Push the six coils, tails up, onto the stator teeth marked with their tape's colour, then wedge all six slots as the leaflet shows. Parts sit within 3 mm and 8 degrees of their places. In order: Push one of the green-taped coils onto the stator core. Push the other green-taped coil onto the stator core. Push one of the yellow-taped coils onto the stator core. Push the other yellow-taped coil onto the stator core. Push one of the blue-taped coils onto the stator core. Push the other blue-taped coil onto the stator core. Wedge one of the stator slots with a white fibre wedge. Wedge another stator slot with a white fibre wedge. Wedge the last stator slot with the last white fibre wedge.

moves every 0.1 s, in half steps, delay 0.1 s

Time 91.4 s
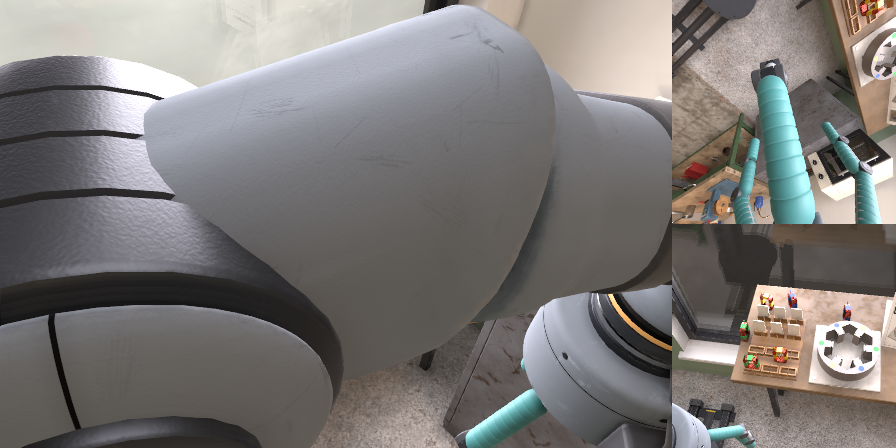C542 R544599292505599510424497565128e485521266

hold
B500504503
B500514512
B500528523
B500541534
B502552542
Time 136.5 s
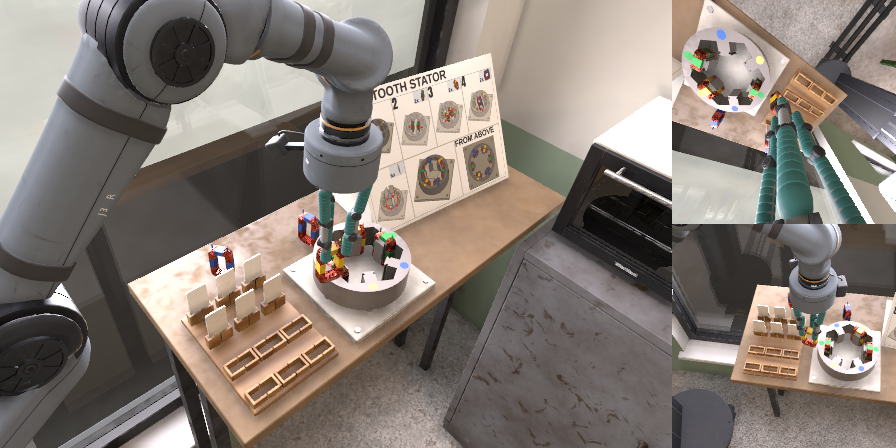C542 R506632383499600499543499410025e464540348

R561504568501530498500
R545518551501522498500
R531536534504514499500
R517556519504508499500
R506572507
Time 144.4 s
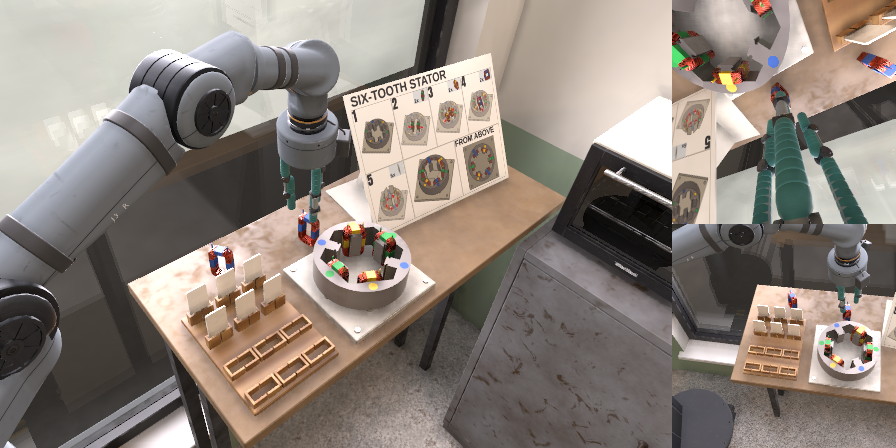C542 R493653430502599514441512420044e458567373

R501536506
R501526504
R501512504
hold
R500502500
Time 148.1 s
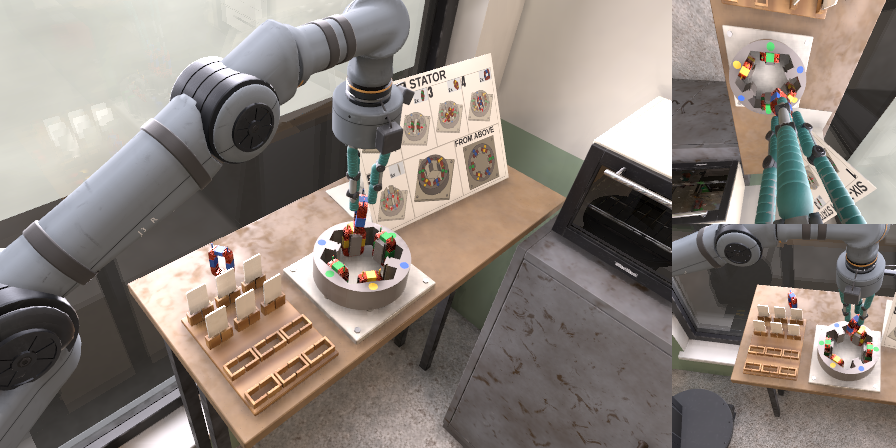C542 R517633411504600508400504505025e471566364

R526580478500532498500
R522562480500526498500
R513536487500518500500
R509518494500510500500
hold
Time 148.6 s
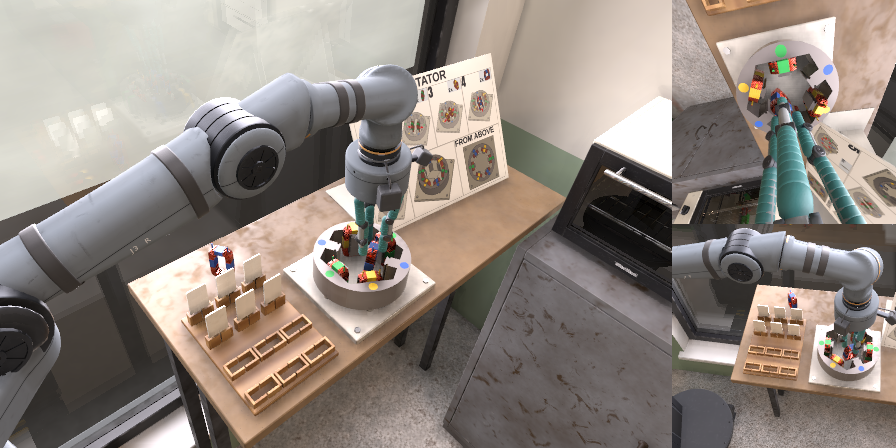C542 R523652405506600506405504531025e473577363

R500500500
hold
hold
hold
hold
R500502498
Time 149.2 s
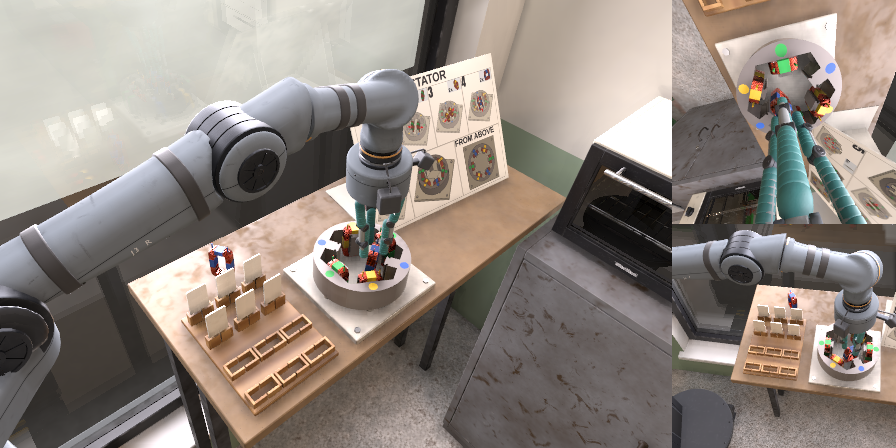C542 R523653405506600506405504532025e473577363

R500504498500500498500
R502506500499502496500
R502508500499502494500
R504508499499500494500
R505508497499500494500
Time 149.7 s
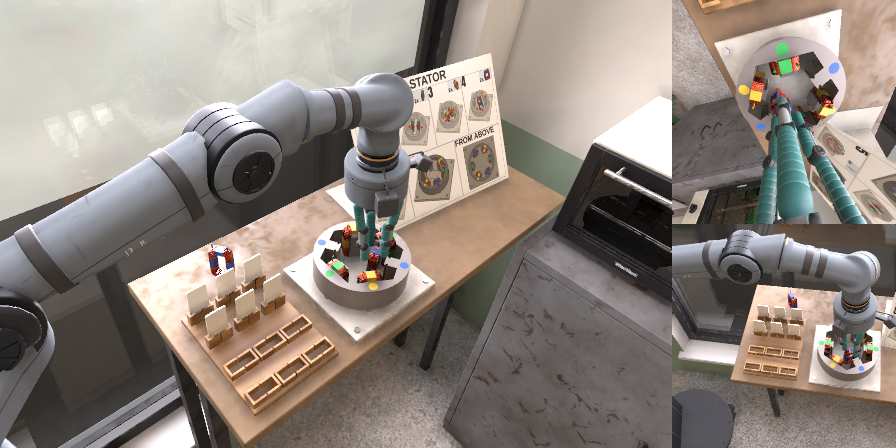C542 R523655405509599505406507533025e472578363

R507506496
R507504496497500497500
R512502497
R510500498
R509500496
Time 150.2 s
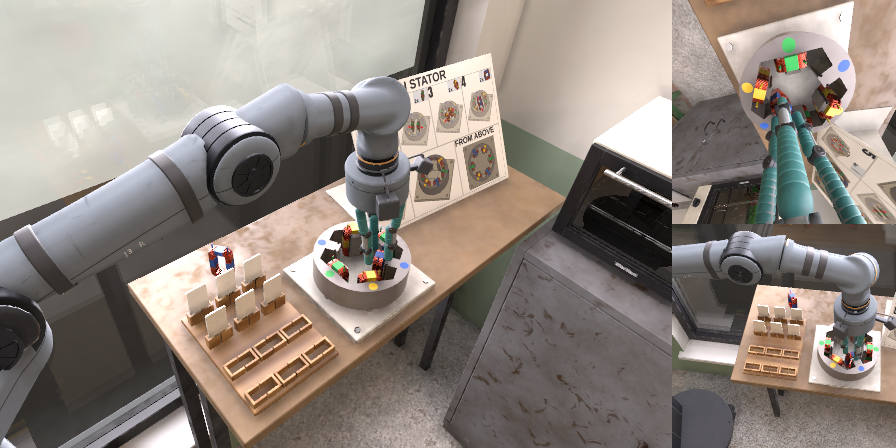C542 R526656404512599504406510533025e471579364

R509500496
R511500495
R515500494
R511500495500502500500
R509500496
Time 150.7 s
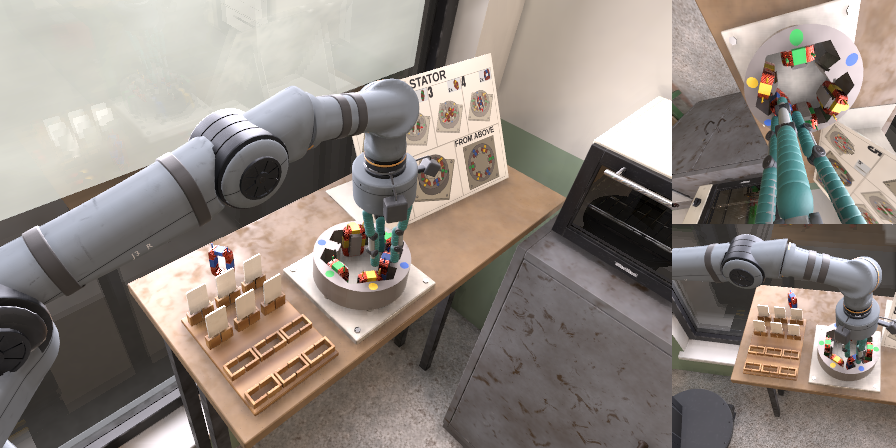C542 R528656403512599504406510533025e474580363

R509502496
R509502496
R511502495
R511502495
R510502498
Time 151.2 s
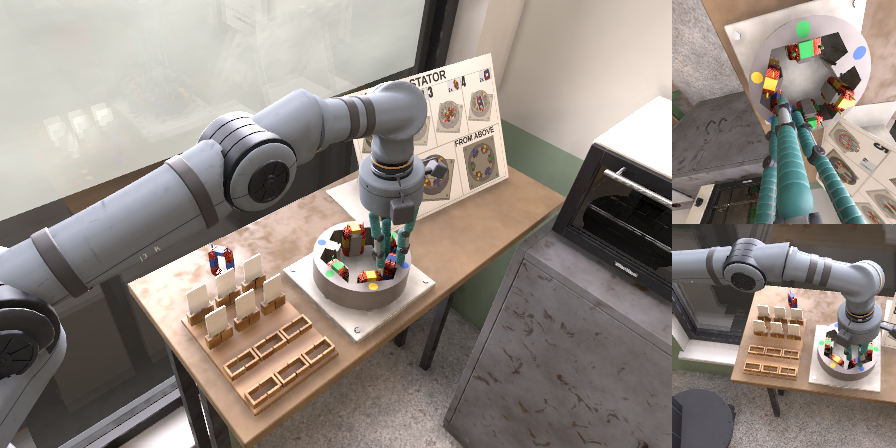C542 R531656402512599504406510533025e476580362

R506502499
hold
R502502500
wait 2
R500500500500500500500
hold
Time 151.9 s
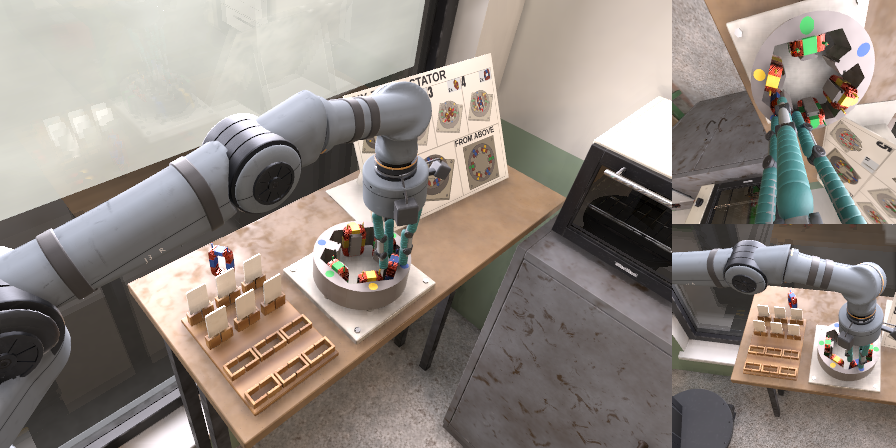C542 R532656402511599504406509533025e477580362

hold
hold
R500500500500500500510
hold
hold
hold
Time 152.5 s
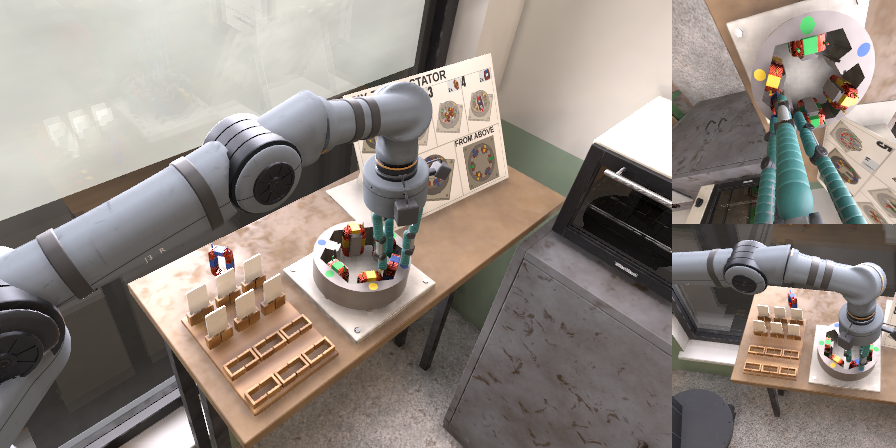C542 R532656402511599504406509533035e477580362

R500498500
R500492500
R500480500500498498508
R494466501500496498500
R484460500498490500500
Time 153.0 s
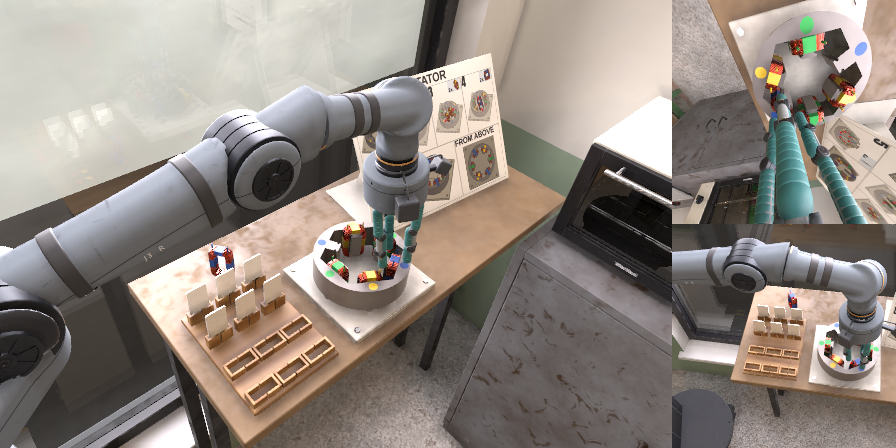C542 R532653402512599504406510532037e477579362

R467474499496480501500
R453488503496472501500
R444496505496468501500
R441498503494466501500
R439500502494464501500
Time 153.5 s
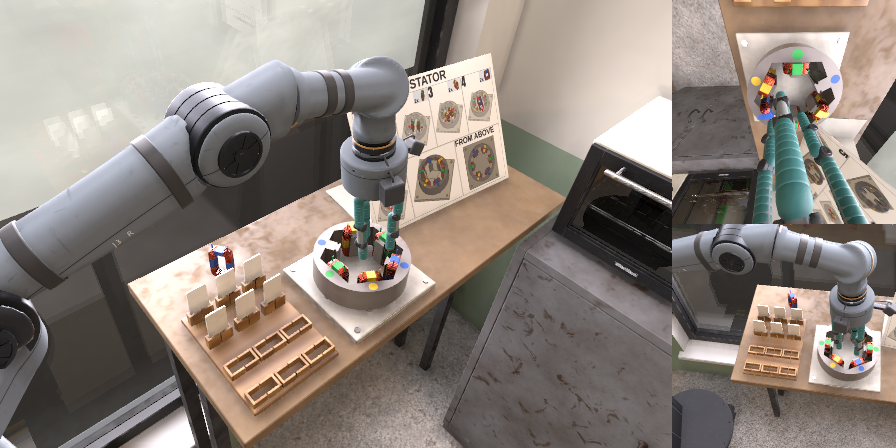C542 R521648402511599504401510510044e469571362

R441500502495464503500
R441500502495464503500
R439500502494464501500
R439500502496464501500
R439500502497464503500
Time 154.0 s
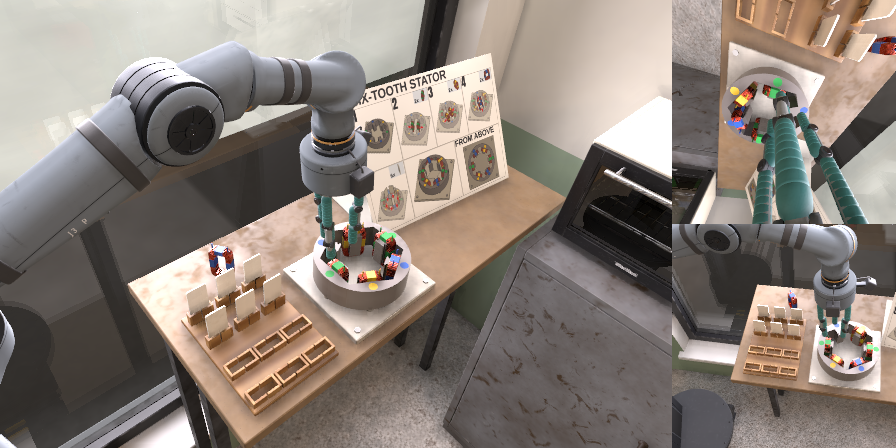C542 R505648403508600503403509476044e457565362

R439500502497464503500
R441500502497464503500
R439500502497464503500
R439500502495464503500
R439500502497464503500
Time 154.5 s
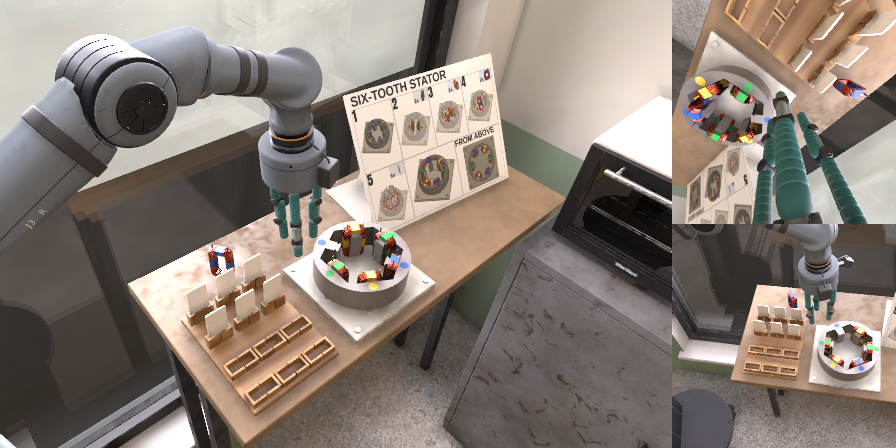C542 R488649404505600502417506444044e446560361

R441500503497464503500
R441500502497464503500e463494498
R439500502497464503500
R439500502499464502500
R439500504499464502500
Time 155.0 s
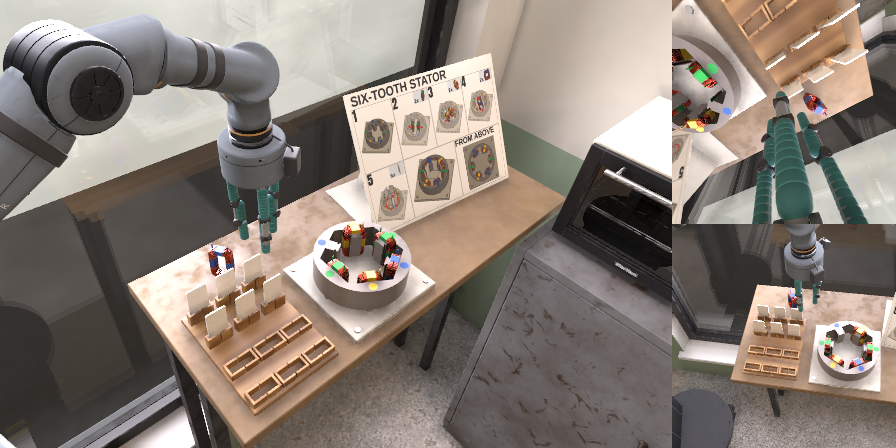C542 R472648405503600501441503419044e436557361

R441500502497464503500
R441500502497464503500
R447500502499468502500
R455504502499474502500
R474510502500484502500
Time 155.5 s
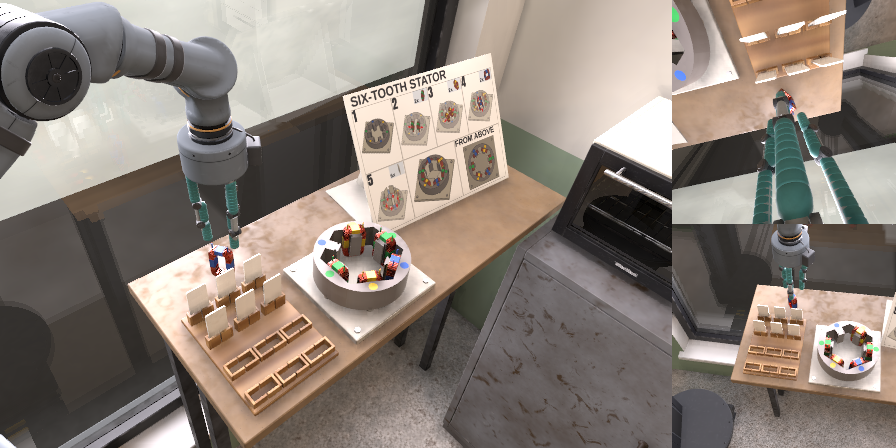C542 R457649405501600500469500405044e426553360

R488512501500492502500
R498508499
hold
hold
R499504502
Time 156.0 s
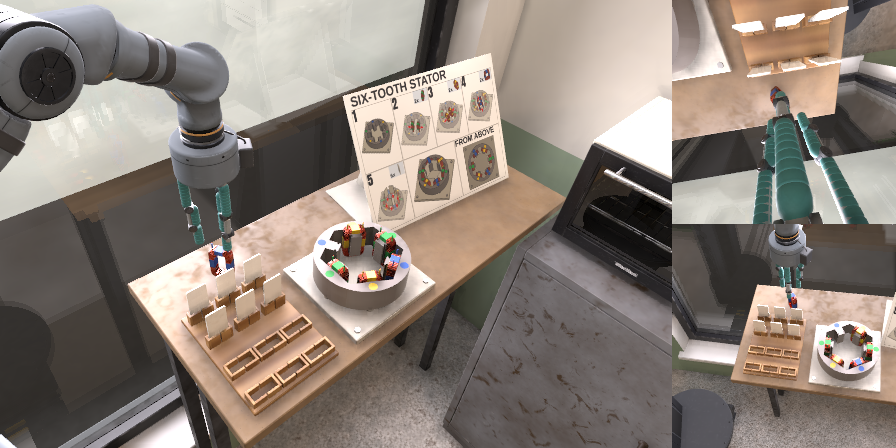C542 R454650405500600500475500403044e424553360

R499508504
R499520504
R499530502
R498534500
R500532500
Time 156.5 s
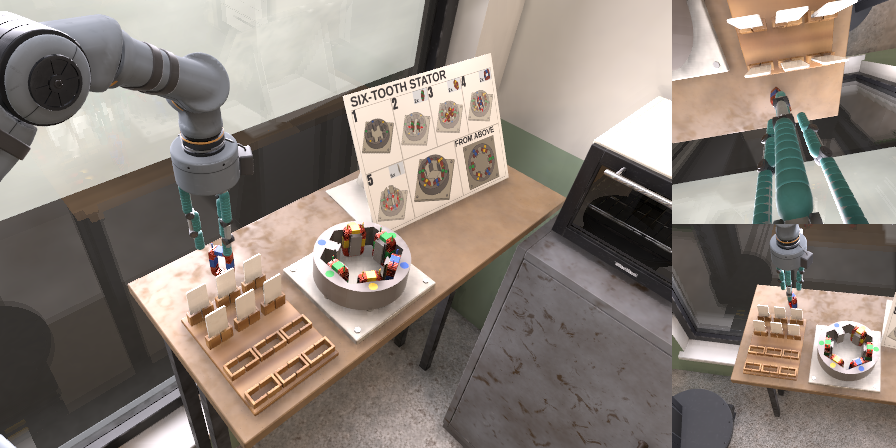C542 R454655406500600500475500403044e425555362

R500524500
R500514500
hold
hold
R500498500502500500472
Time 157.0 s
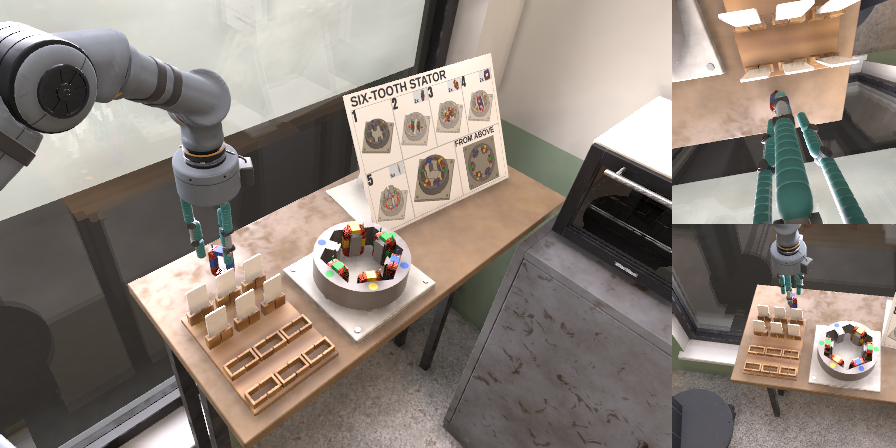C542 R453660406500600500475500403044e425558363

R500500500
hold
hold
hold
hold
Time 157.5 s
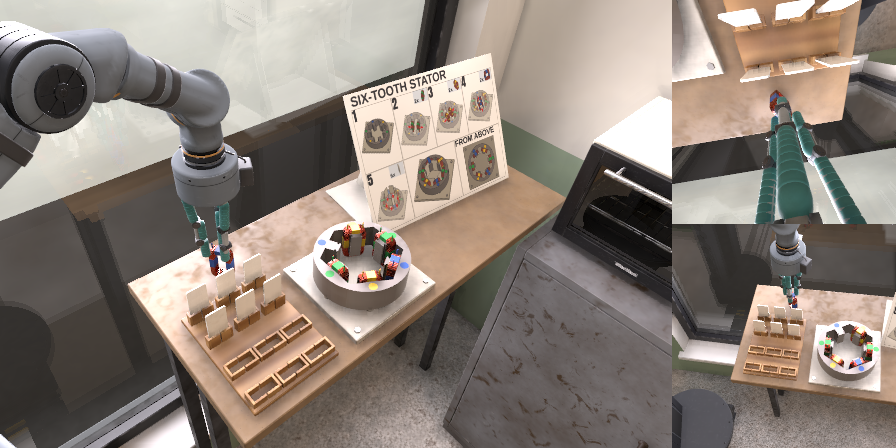C542 R453660406500600501475501403026e425558362

hold
hold
R500498500
R500494500
R500484500
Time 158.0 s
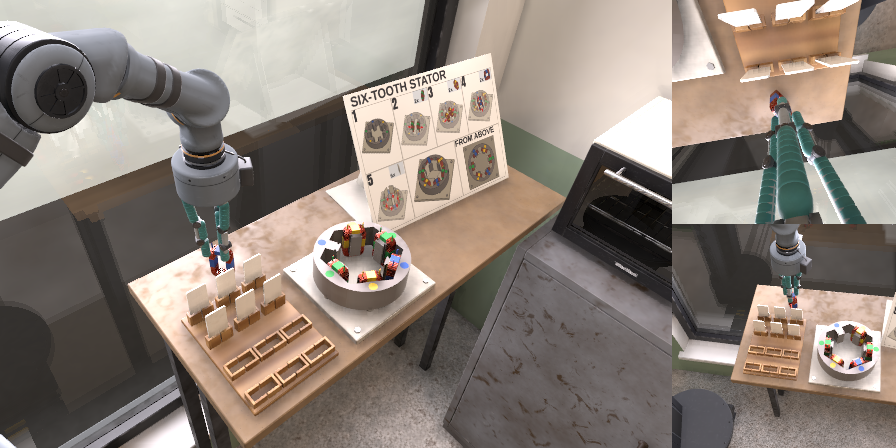C542 R453660406500600501475501403025e425558362

R500460500
R502436500500498500500
R512416499500492500500
R523412501498484500500
R537428502498476500500
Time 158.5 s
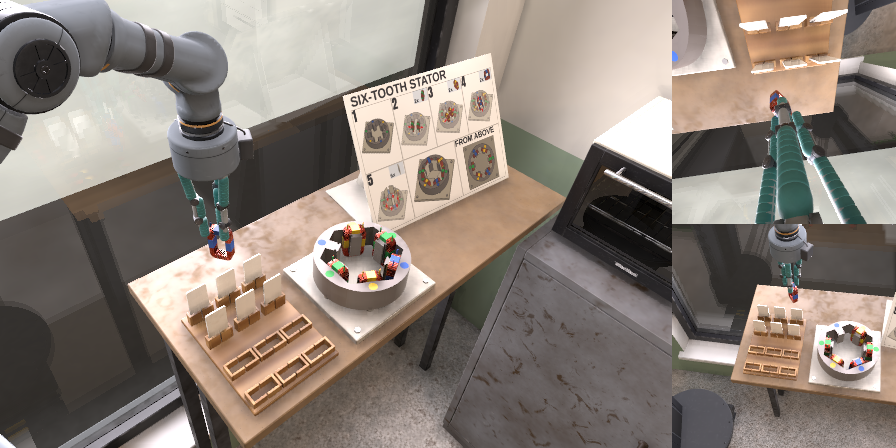C542 R455644406501600501479501402025e424551360

R548452503500468500500
R554474504500462502500
R556490503500462502500
R556498501500462500500
R554500502500462500500
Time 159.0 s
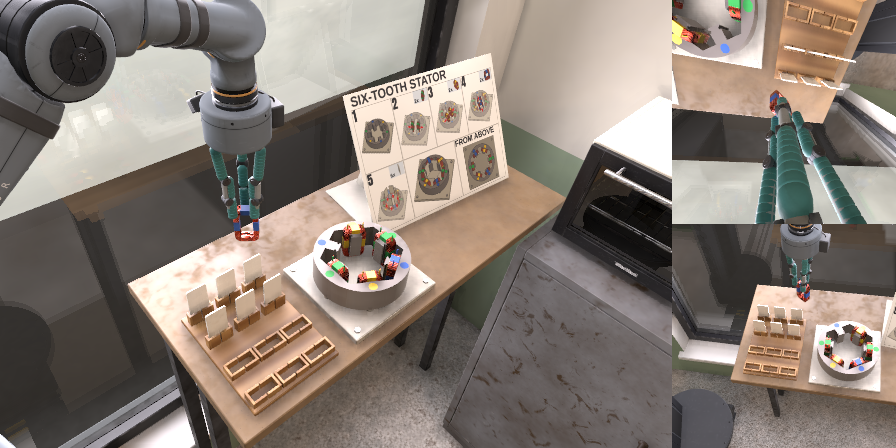C542 R468635407500600500510500401025e433548360

R554500504502462500500e539518507
R554500504502462500500
R556500501500462500500
R556500501500462500500
R556500501502462500500
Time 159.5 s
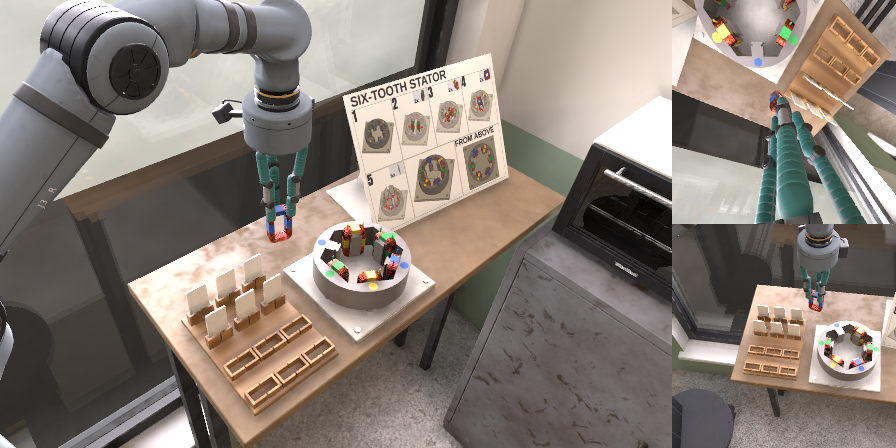C542 R483635407500600500545500411025e445552363

R554498502502462500500
R554498502502462500500
R554500502500462500500
R556500503500462500500
R554500504502462500500
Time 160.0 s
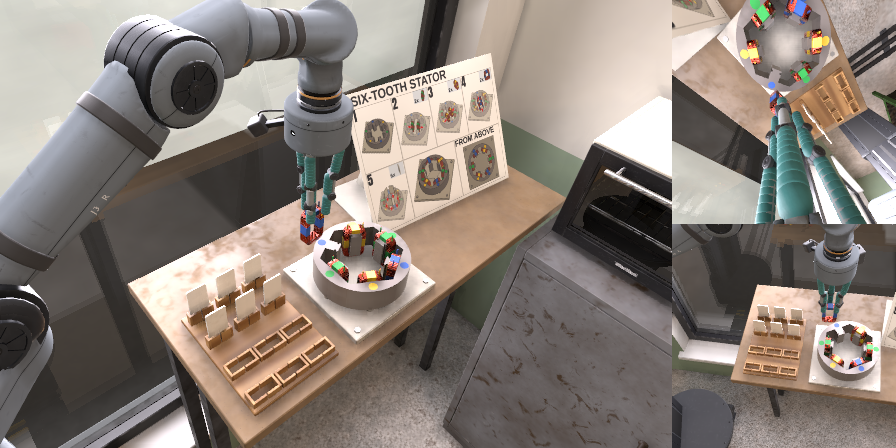C542 R498635407500600499574500432025e458555364

R554500502502462500500
R554500502502464500500
R550502503502466500500
R542512503500470500500
R527532502500480500500
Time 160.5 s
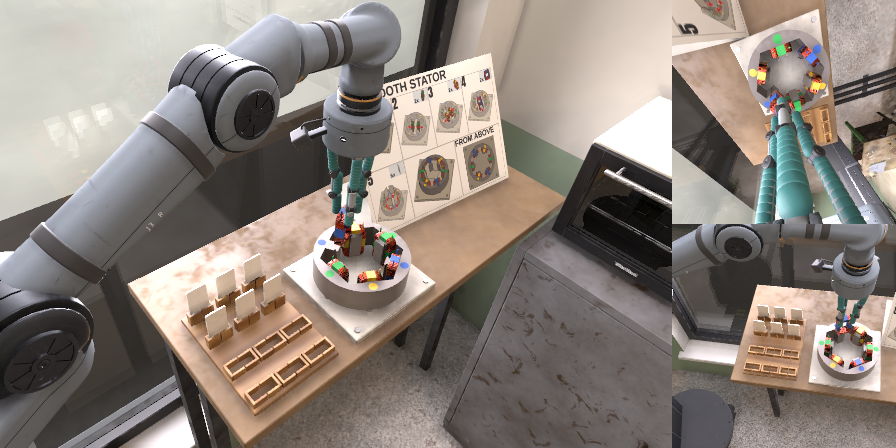C542 R512636408500600500592500461025e471562364

R515554501
R504566501502498500500
R500564502
R500546500
R500526500
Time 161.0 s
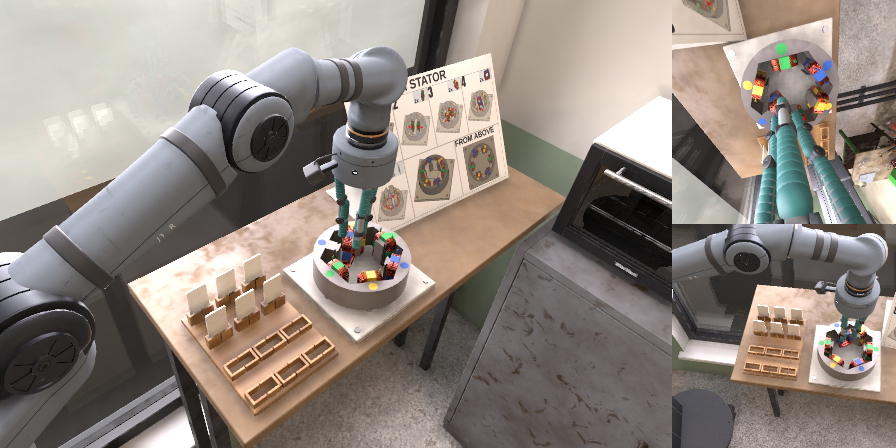C542 R515651408500600500594500467025e475569366

hold
R500500500
hold
R500500500
hold
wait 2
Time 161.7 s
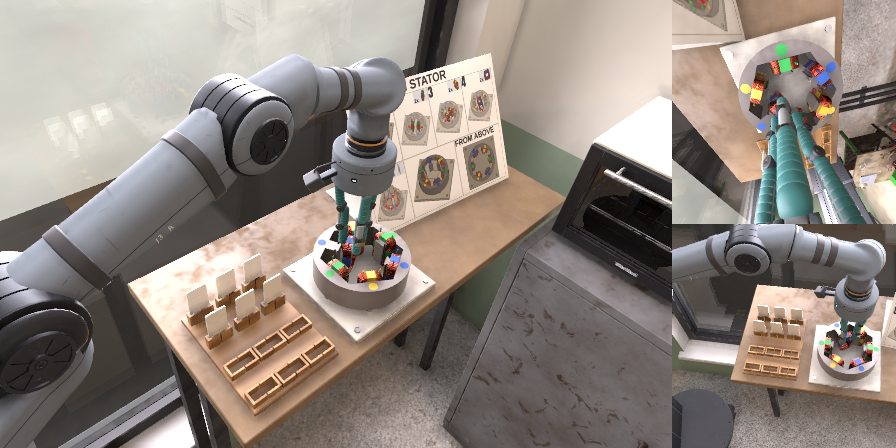C542 R515653408500600500594500467025e475570366

hold
R500502500
R498506499
R498508499498498500500
R498508499
R498510500
R494508501500500502500e494510501
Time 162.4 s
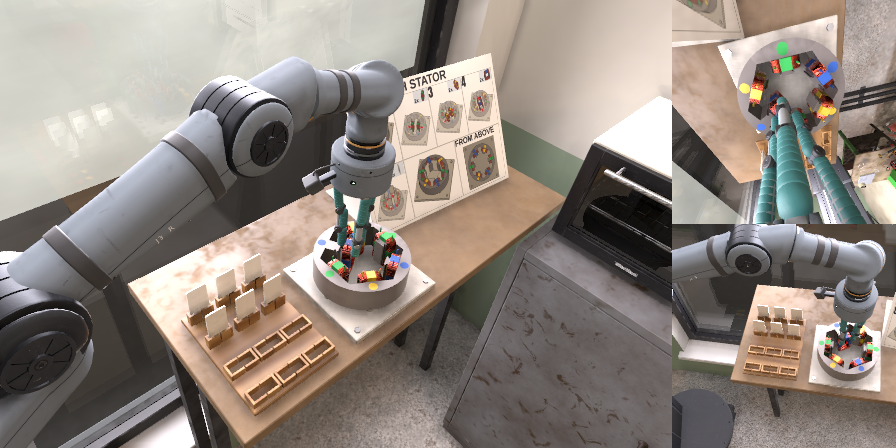C542 R514655408500600499595500468025e475571366

R490506502
R490504502
R490502502
R490500502
R488502503
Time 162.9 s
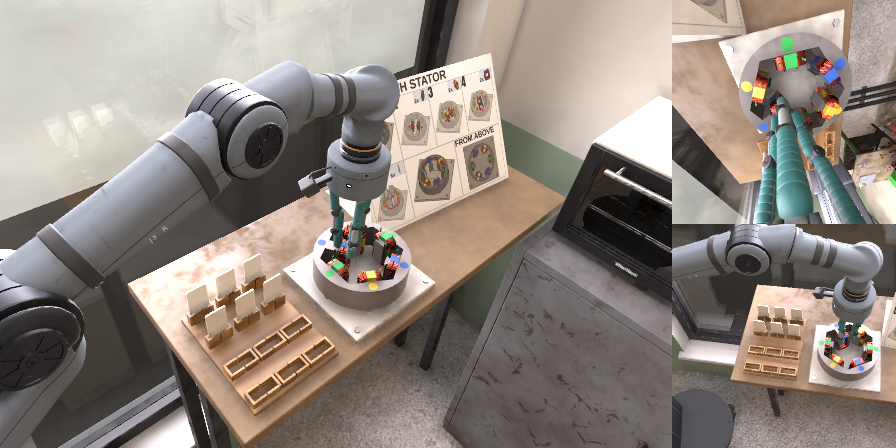C542 R512656409499600500595501468025e473572367

R488502503
R488502503
R488502503
R489502505
R489502505
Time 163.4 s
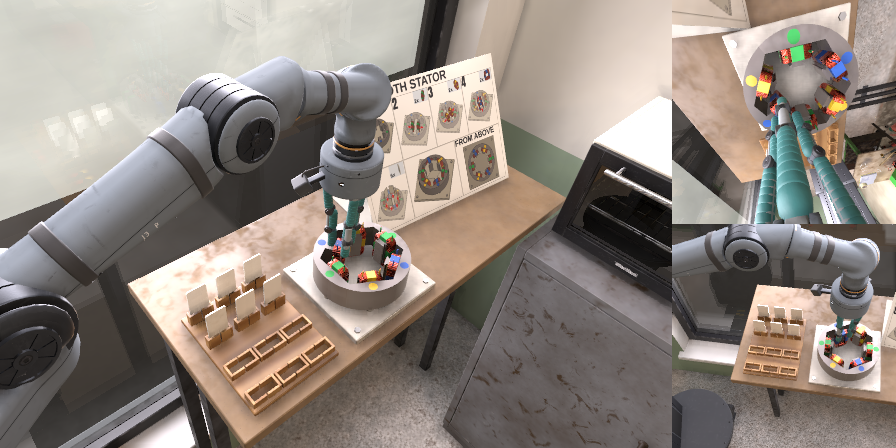C542 R510656409499600500595500468025e471571367

R488502503
R488502503
R488502503
R491502504
R493502504
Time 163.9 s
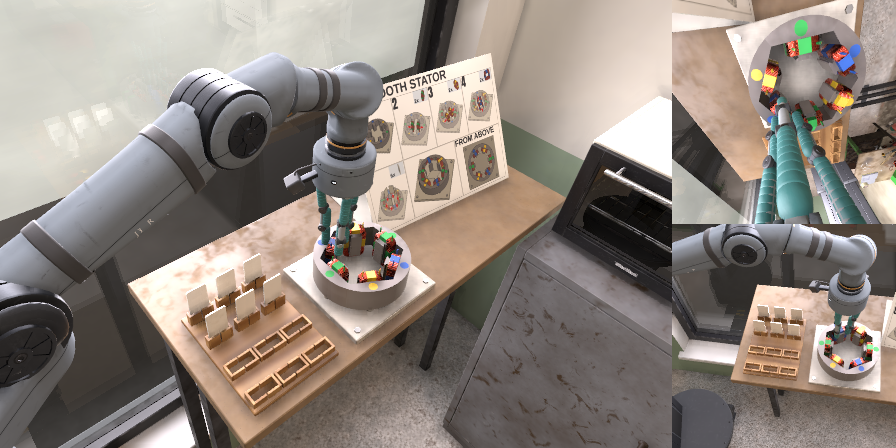C542 R507656410499600500595500468025e469570368

hold
hold
R498502500
hold
hold
R500500500500500500500
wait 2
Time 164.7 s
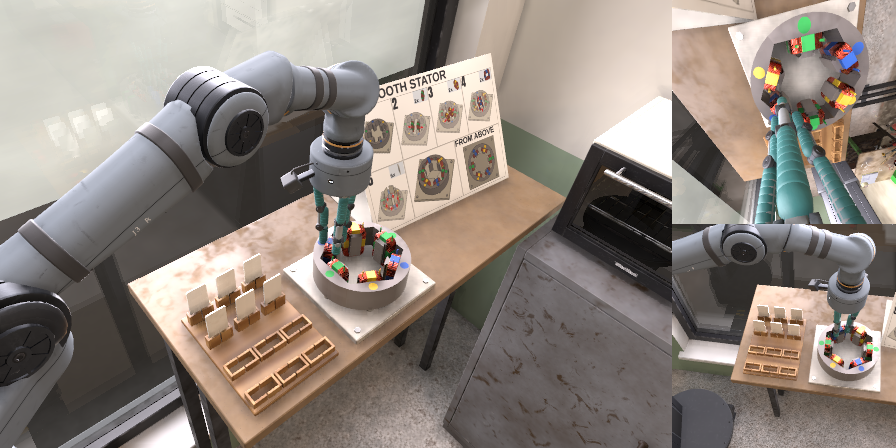C542 R506656411500600499595500468025e468570368

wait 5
R500500500500500500511
hold
hold
hold
R500498500
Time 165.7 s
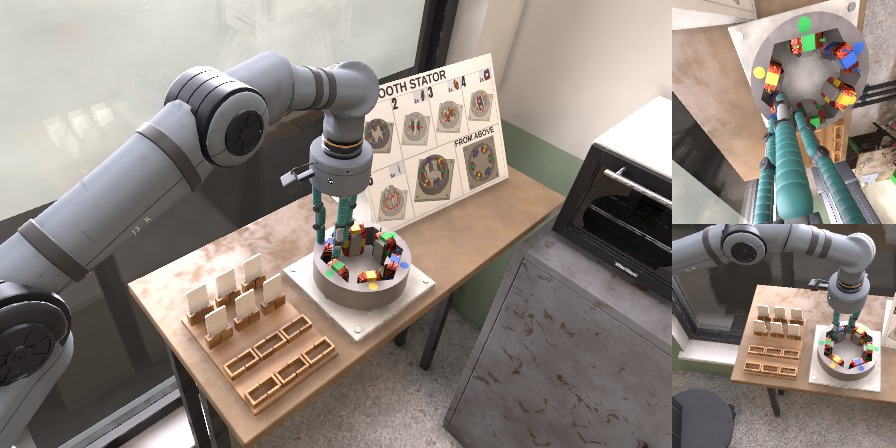C542 R506656411500600499595500468036e468570368

R500494500
R498486500500500502491
R495472497500502502500
R489462490499504502500
R474468477497510503500
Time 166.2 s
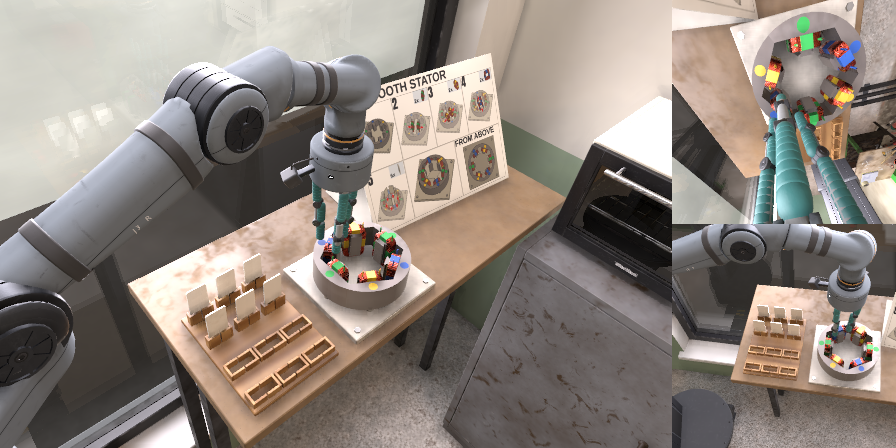C542 R506653411499600500594501467033e468568368

R461482464497516503500
R445492449495524503500
R434496437493528504500
R428498429491530504500
R426500429489532507500
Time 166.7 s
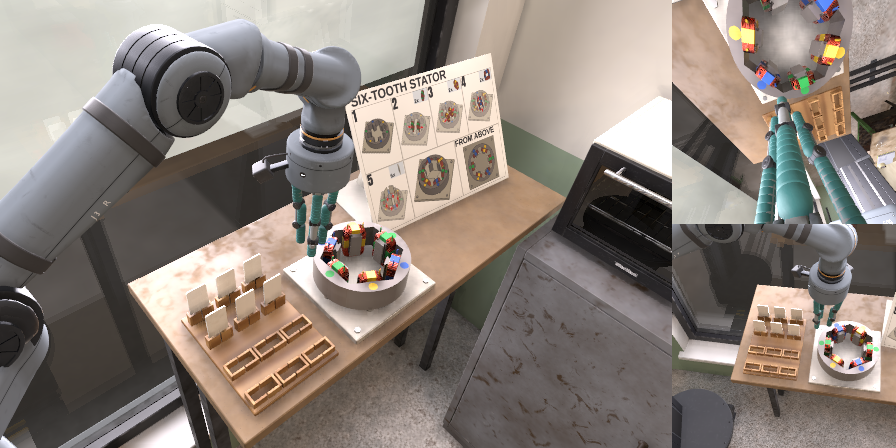C542 R494648400496600497587502451027e458556362

R426500431489532507500
R431500434489530505500
R442500444490524502500e460478477
R455500457493518504500e471490482
R471500474495512503500
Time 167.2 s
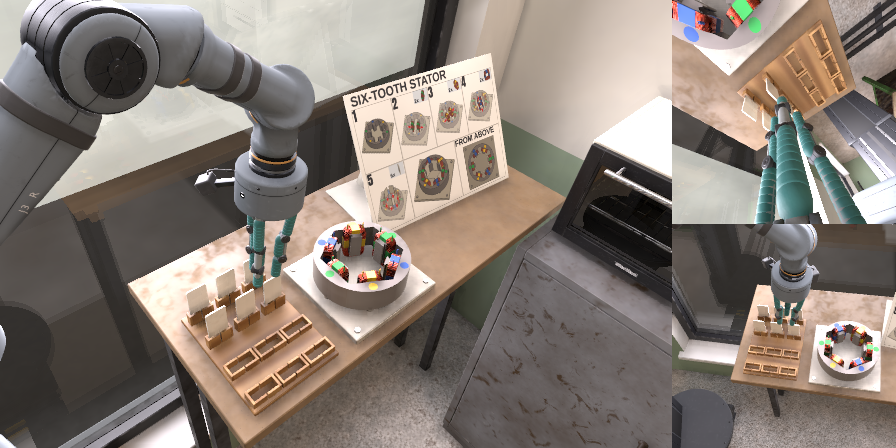C542 R475648382491599492571501429027e445546353

R489500488496506501500
R497502497496502501500
hold
hold
hold
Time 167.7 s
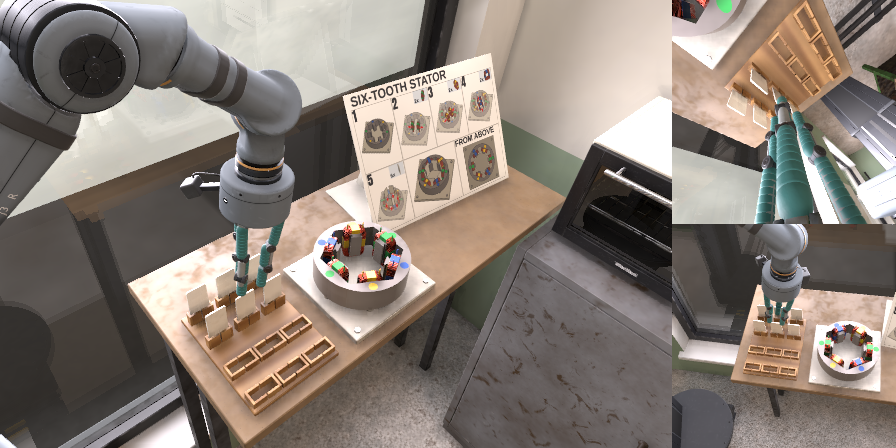C542 R471649378489599490566500425027e442545352

R498502500
R498506499500502500500
R495518497
R495528497
R495532497
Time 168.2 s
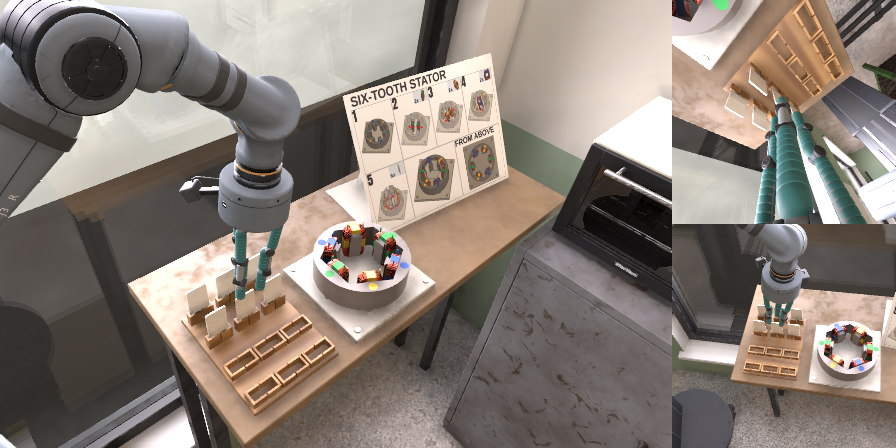C542 R470651378488599490566500425027e442546352

R497530497
R498520499
R498512499
hold
hold
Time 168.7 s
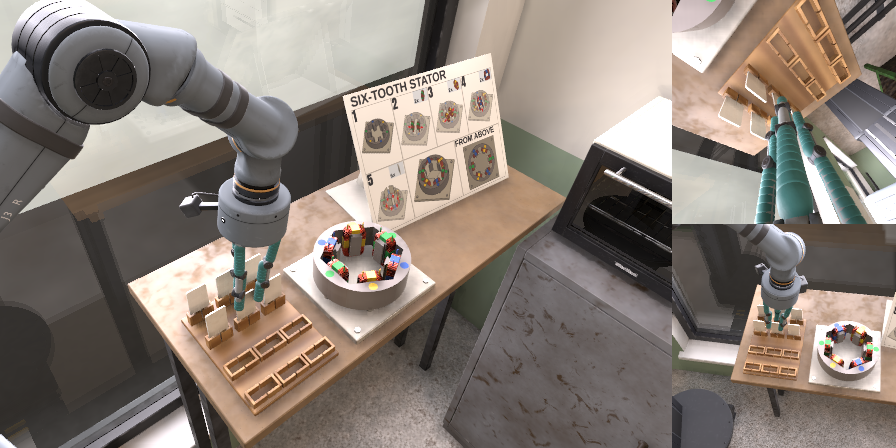C542 R470657377488599490566500425027e443549353

hold
R500500500500500500473
hold
hold
hold
hold
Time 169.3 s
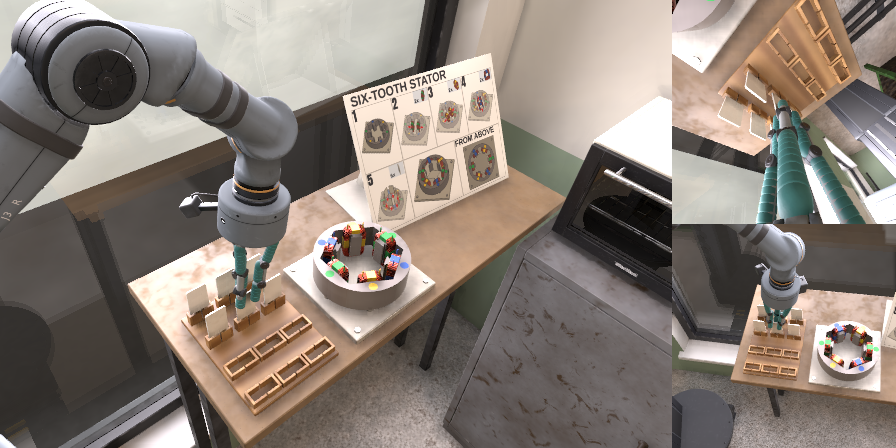C542 R470657377488599490566500425009e443549353

hold
hold
hold
R500496500
R500492500
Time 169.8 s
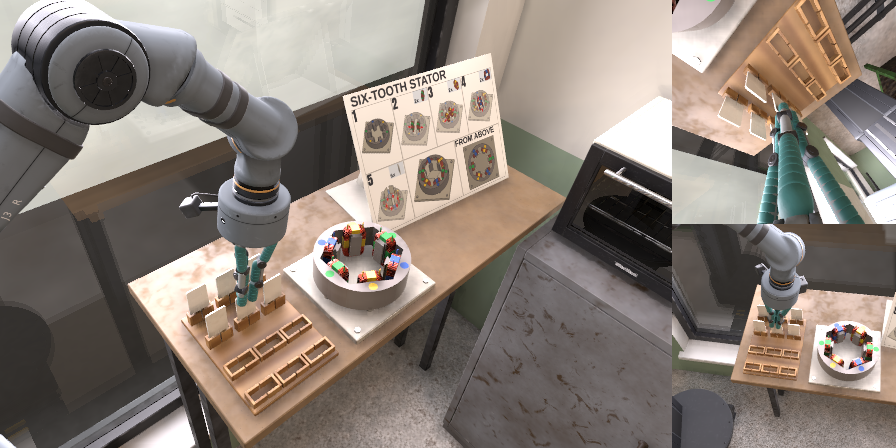C542 R470657377488599490566500425008e443549353

R500474500500502500500
R502450501500504500500
R507426503500510498500
R514406505499520496500
R518400506497530497500
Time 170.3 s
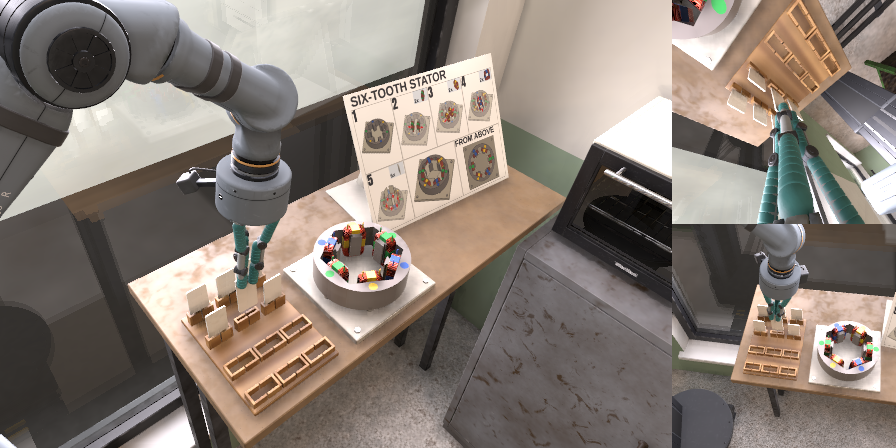C542 R471644378489599491561499421007e441543351

R523406509497534497500
R525426511497536497500
R525452509497538495500
R525476509499540494500
R523492509499538494500
